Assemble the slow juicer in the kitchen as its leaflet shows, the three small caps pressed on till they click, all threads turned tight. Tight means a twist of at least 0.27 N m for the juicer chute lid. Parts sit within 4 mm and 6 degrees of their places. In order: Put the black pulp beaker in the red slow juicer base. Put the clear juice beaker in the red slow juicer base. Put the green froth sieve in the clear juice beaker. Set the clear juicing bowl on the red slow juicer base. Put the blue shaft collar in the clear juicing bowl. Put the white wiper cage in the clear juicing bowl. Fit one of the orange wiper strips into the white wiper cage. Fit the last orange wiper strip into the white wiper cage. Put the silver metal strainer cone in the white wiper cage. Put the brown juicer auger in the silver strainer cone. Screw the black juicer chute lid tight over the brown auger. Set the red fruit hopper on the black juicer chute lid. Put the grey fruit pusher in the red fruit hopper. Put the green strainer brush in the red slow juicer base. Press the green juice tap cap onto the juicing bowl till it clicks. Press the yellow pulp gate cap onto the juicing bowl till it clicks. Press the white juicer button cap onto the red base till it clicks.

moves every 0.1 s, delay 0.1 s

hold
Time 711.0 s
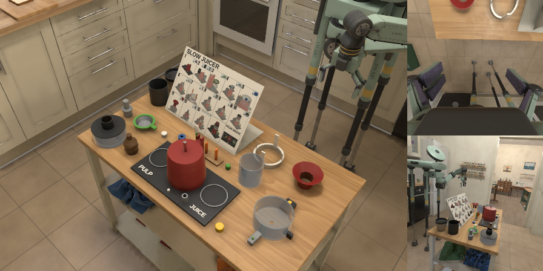C544 R617700518500600500425500567120e701664538

Re499505496
Re498513490
hold
hold
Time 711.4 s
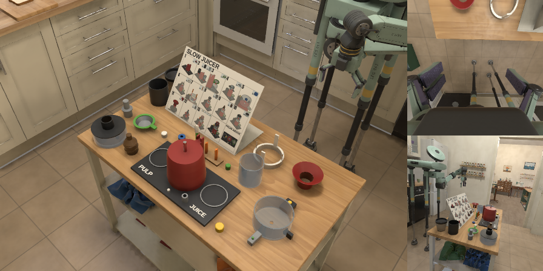C544 R617700518500600500426500567120e701666536

hold
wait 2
B499498501
B499496503
B498494504
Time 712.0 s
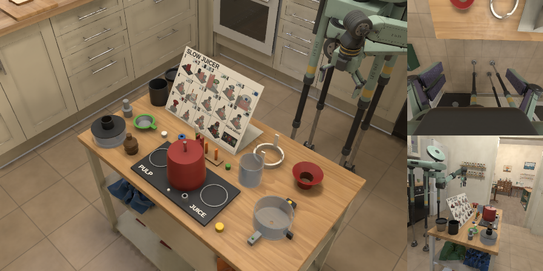C544 R617700518500600500425500567120e701667535

B498493505
B497491506
B497489507
B496488508
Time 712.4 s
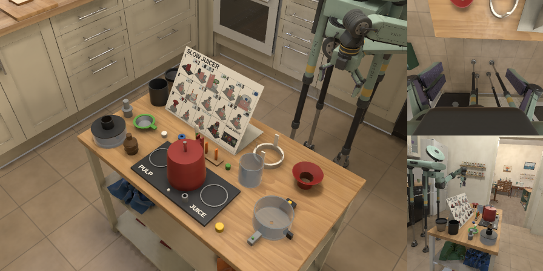C544 R617700519500600500424500566120e701667538

B496486509
B495484511
B495483512
B495481513
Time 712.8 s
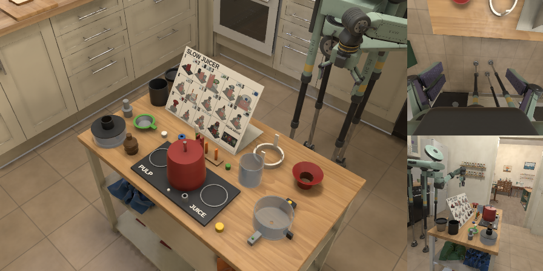C544 R617700523500600500423500564120e700667544

B494480513
B493478515
B493476516
B493475517
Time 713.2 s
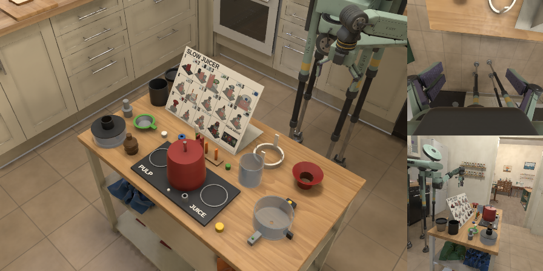C544 R617700527500600500421500561120e699667552

B492473518
B492472519
B492470520
B491469521
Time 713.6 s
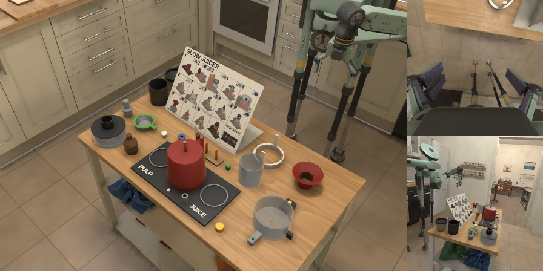C544 R616700534500600500417500556120e697667563

B491468521
B490466523
B490466523
B490464524
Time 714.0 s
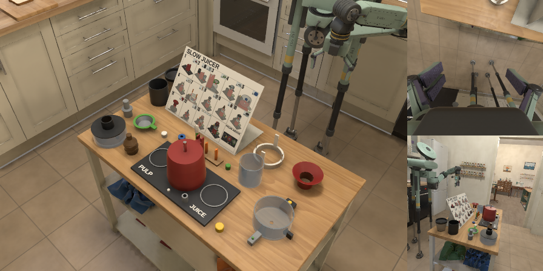C544 R615700542500600500414500551120e694667576

B490463525
B489462526
B488460526
B488459527
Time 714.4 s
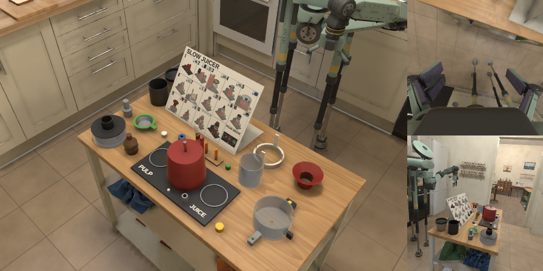C544 R613700551500600500411500545120e690667590

B488458528
B489458528
B488457529
B488456530
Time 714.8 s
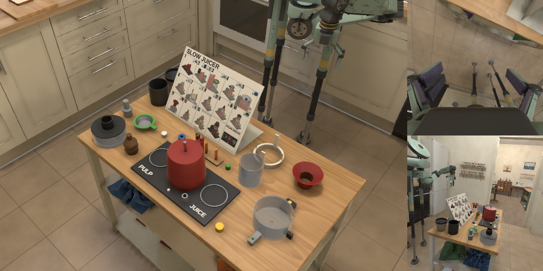C544 R610700562500600500407500538120e683667606

B487455530
B487454530
B487454530
B488454531
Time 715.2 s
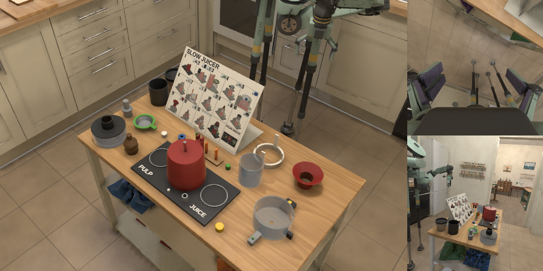C544 R606700572500600500404500529120e675667623

B487453532
B487452533
B486452532
B487452532
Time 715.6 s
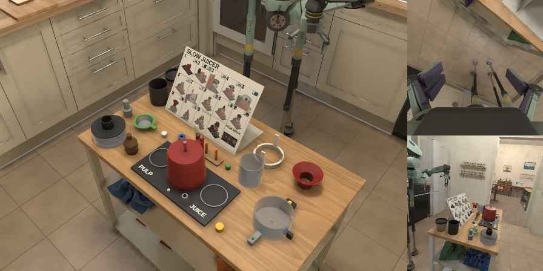C544 R601700583500600500402500520120e665667640

B486451533
B487451533
B486450533
B486449534
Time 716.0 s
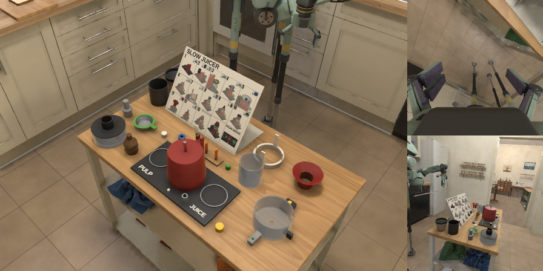C544 R595700593500600500401500511120e653667656

B486450534
B487451533
B487451533
B486450533
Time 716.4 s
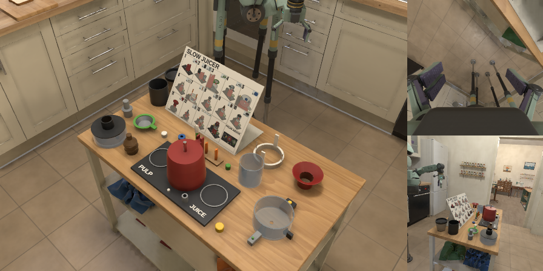C544 R587700603500600500400500501120e639667671

B486450533
B486451533
B486451533
B487452532
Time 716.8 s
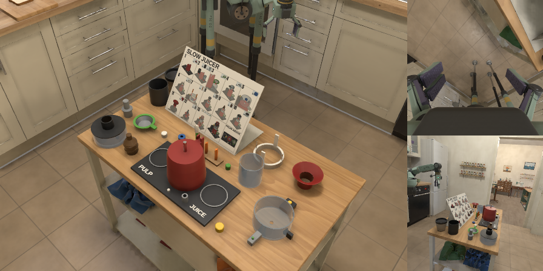C544 R579700612500600500400500492120e624667685

B487451532
B487451532
B486452532
B487454532
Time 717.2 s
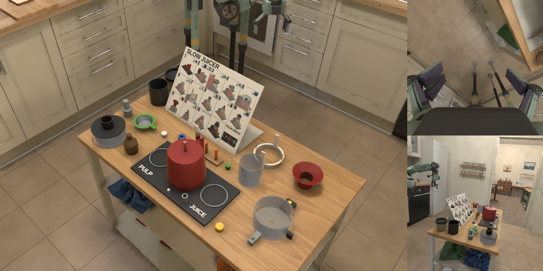C544 R569700620500600500402500483120e608667697

B487454531
B488455530
B487455530
B488456529
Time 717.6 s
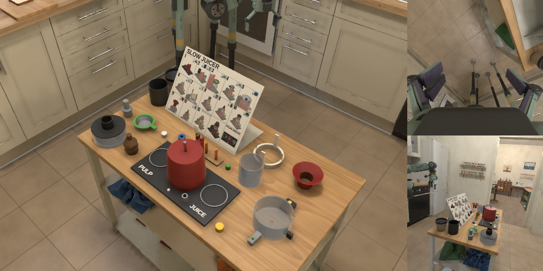C544 R560700627500600500404500474120e591667707

B488458528
B488457529
B488459528
B489459527
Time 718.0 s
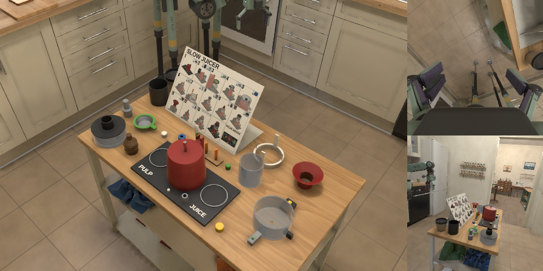C544 R551700633500600500406500466120e575667715

B489461526
B489462525
B489463525
B490464524
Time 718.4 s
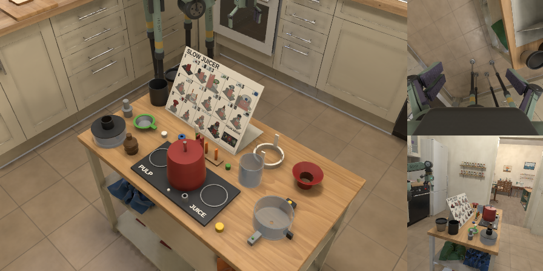C544 R542700638500600500409500459120e560667722

B490465524
B491467523
B491469521
B491470520
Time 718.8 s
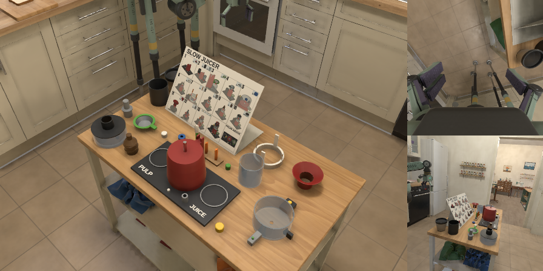C544 R534700641500600500412500453120e546667726

B491471519
B492472519
B493474517
B493476516
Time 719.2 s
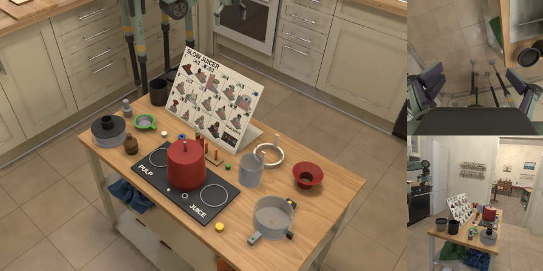C544 R527700644500600500415500448120e535667729

B493477515
B494478515
B494480514
B495482512
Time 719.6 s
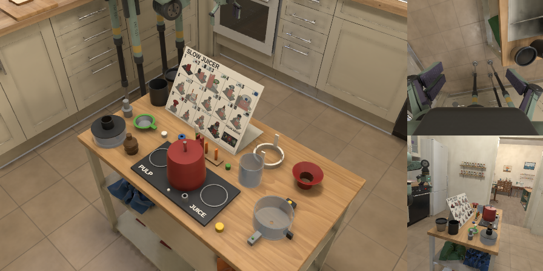C544 R521700645500600500417500444120e525667731

B495484511
B496485510
B496486509
B496488508
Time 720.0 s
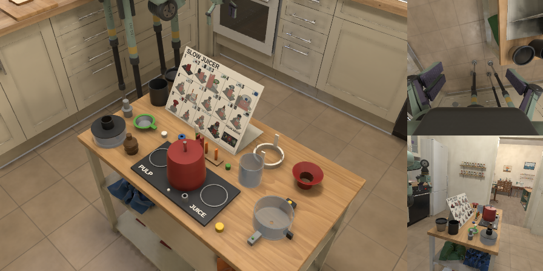C544 R518700646500600500419500441120e518667732

B496490507
B497492506
B498493504
B499495503
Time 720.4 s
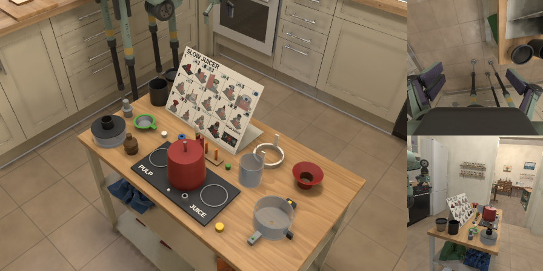C544 R515700647500600500420500439120e514667733

B499497502
hold
B500499501
B500498502
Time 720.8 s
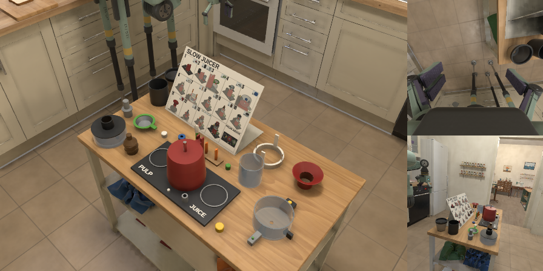C544 R514700647500600500421500439120e512667733

B499496503
B498494504
B498493505
B497491506
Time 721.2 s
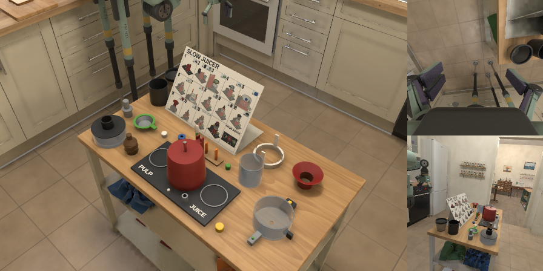C544 R513700647500600500421500438120e511667733

B497489507
B496488508
B496486509
B495484510
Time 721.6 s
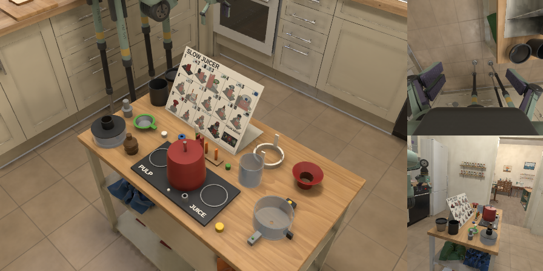C544 R511700648500600500422500437120e507667734

B495482512
B494481513
B494480514
B494478515
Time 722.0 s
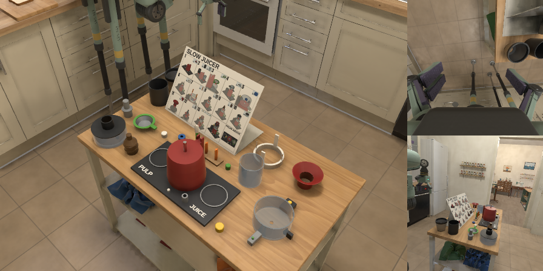C544 R506700649500600500425500434120e500667734

B494477516
B493475517
B492474518
B492472519
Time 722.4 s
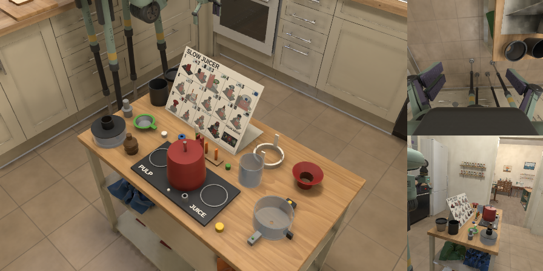C544 R501700649500600500428500431120e490667734

B491470520
B491469521
B491468523
B491466524
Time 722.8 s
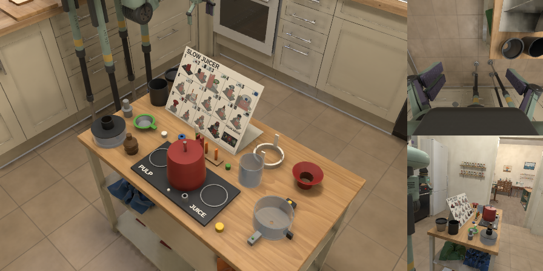C544 R494700650500600500432500427120e478667734

B490465523
B490464524
B490463525
B489461527
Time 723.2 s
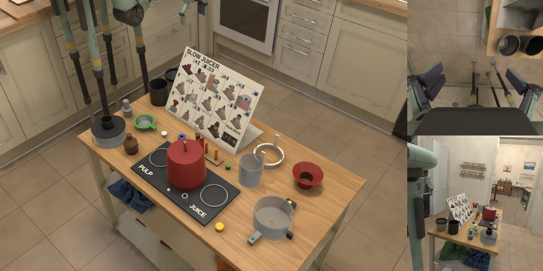C544 R485700650500600500437500423120e464667733

B489461527
B488460527
B488459528
B488457529
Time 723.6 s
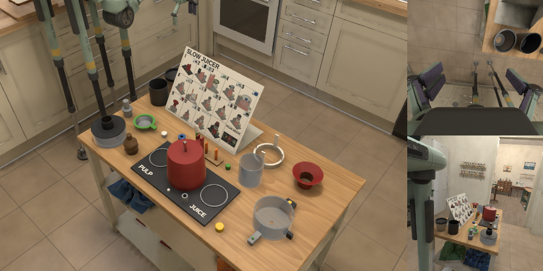C544 R477700650500600500442500418120e448667731

B488456530
B488455531
B488454531
B487454531
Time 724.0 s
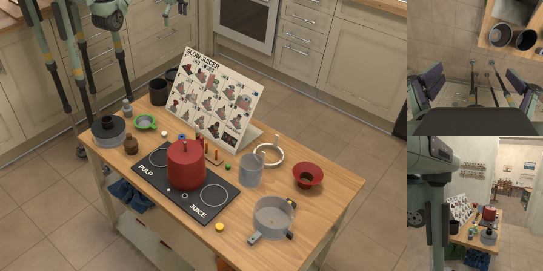C544 R466700649500600500449500414120e430667727

B487453532
B487453532
B487452532
B487452533
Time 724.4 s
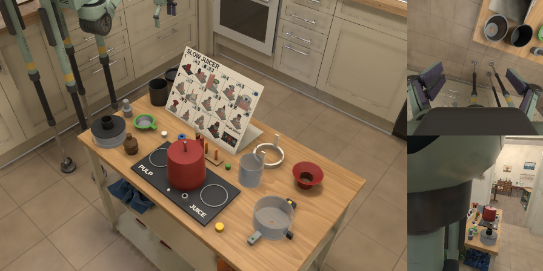C544 R453700646500600500458500409120e412667721

B487452533
B487451533
B486451533
B486450534
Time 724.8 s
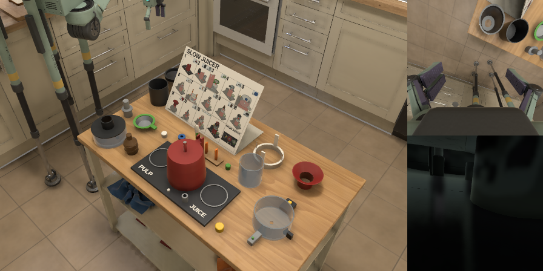C544 R442700642500600500467500406120e394667713

B486451534
B487450534
B486449535
B486450533
